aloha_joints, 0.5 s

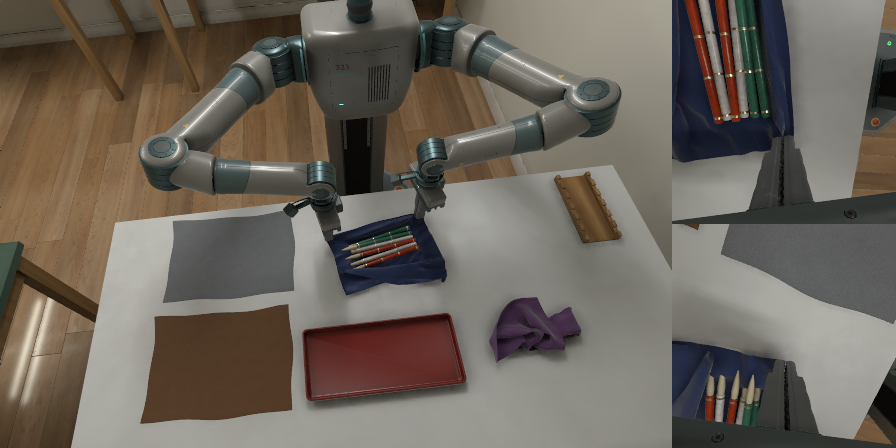R joints 99 38 -103 125 -88 80 -16, 482 -151 912, -1 0 -100, -98 -20 1, 2. L joints 104 32 -110 129 94 -73 17, 441 115 903, -4 0 -100, -97 -22 4, 2. Torso joints 665. Base. Camera 1057 -133 1934, -51 1 -86, 11 99 -6
[1.818, 0.556, -1.921, 2.256, 1.633, -1.267, 0.303, 0.02, 1.733, 0.665, -1.795, 2.181, -1.531, 1.399, -0.279, 0.01, 0.665, 0.000, 0.000, 0.000]

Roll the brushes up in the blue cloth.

[1.794, 0.559, -1.901, 2.118, 1.796, -1.308, 0.112, 0.00, 1.738, 0.641, -1.777, 2.090, -1.458, 1.424, -0.356, 0.00, 0.665, 0.000, 0.000, 0.000]
